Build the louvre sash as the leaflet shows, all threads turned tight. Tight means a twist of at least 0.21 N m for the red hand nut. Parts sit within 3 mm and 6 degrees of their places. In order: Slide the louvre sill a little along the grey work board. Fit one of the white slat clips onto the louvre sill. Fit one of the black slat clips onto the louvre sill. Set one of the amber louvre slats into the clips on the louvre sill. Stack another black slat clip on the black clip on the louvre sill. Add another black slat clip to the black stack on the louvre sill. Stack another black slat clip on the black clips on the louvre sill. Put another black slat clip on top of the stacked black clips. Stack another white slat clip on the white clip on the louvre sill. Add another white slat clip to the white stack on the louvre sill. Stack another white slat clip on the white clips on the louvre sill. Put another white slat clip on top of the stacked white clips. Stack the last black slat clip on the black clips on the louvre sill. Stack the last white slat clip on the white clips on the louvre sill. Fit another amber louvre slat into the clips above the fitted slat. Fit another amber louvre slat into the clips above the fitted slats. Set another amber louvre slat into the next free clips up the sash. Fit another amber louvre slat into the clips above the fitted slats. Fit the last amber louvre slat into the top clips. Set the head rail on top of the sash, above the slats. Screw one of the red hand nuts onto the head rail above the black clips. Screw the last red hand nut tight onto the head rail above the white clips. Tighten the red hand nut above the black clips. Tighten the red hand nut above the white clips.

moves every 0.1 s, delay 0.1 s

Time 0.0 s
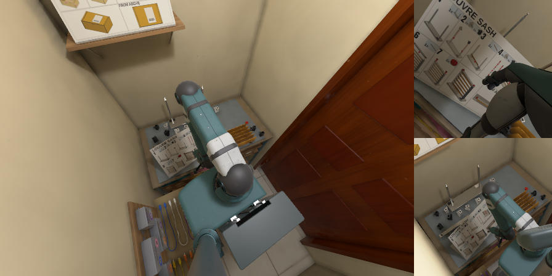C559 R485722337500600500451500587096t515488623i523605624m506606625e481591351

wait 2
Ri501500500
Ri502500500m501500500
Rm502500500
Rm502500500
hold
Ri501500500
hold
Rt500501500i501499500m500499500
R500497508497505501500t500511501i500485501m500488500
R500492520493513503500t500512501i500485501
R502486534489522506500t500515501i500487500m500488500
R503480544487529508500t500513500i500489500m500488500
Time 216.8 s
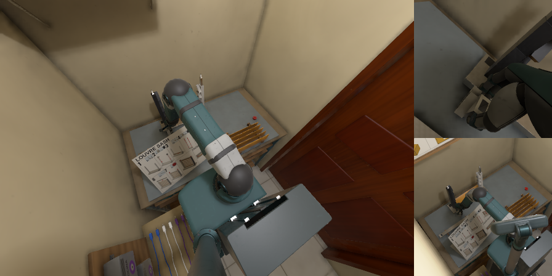C559 R430716393500599485450513586030t516523625i524568626m506568626e474584343

R501498500t501514496i499495498m500495497
R502486501
R506472502501500500500t501514497i499493498m500493498
R515460506502500500500t501513497
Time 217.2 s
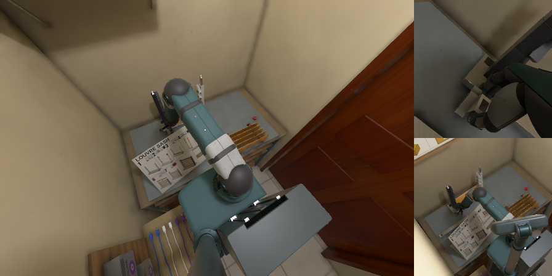C559 R431714392500599485450513586028t516525624i524568625m506568625e475582343

R524454510503501499500
R529448515502501498500
R530446519502501497500
R529445523502501497500
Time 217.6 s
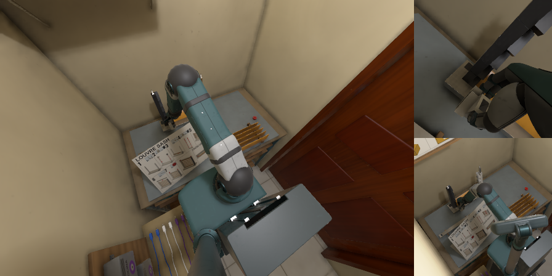C559 R439696397501599488451510587028t516525624i523568625m506568625e483567339

R528445526502501496500
R527445530501501496500
R526446531501501496500
R526447531501501496500
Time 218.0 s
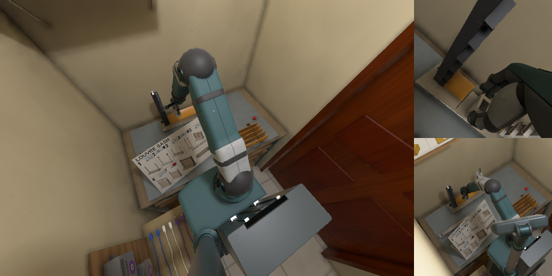C559 R450673407505599491453510588028t516525624i523568625m506568625e493555334

R526447532501500496500
R527447533501500496500
R528448534501501496500
R530451535500501496500
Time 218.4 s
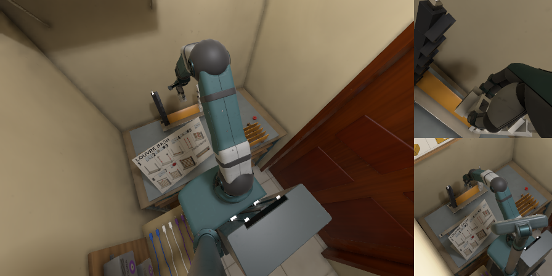C559 R461651420510599492454512588028t516525624i523568625m506568625e501549331

R531454537500501496500
R533458539501501496500
R535462540502501497500
R533470536501501497500
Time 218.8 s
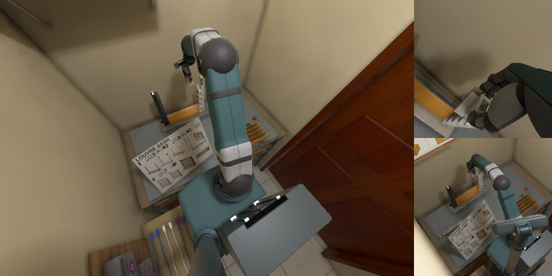C559 R473632435515599493456513589028t516525624i523568625m506568625e506550334

R527478530501501497500
R518493519
R510504510
R504506503
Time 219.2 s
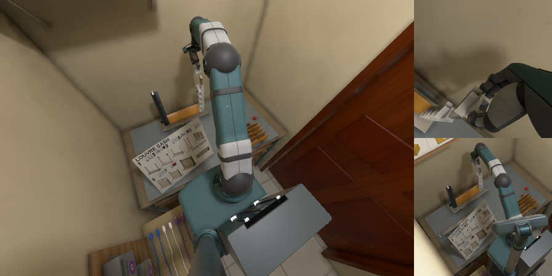C559 R484622447519598494457514589028t516525624i523568625m506568625e509556340

hold
R501500500
hold
R500500500
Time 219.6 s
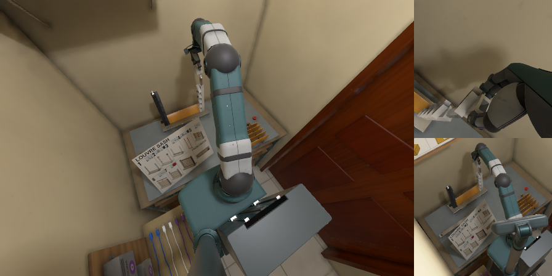C559 R485624448519598494458514589028t516525624i523568625m506568625e509556341

hold
R500503500
R501507498
R502511498501500500500
R501512499
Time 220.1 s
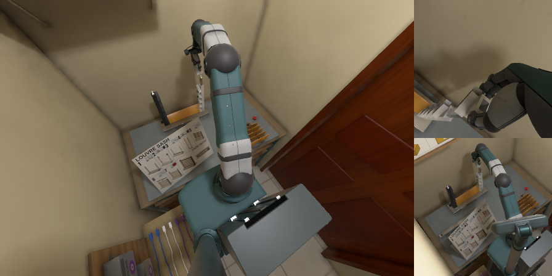C559 R485626448519598494458514590028t516525624i523568625m506568625e509556341

R501512500
R501512501
R502513501
R503515501500501500500
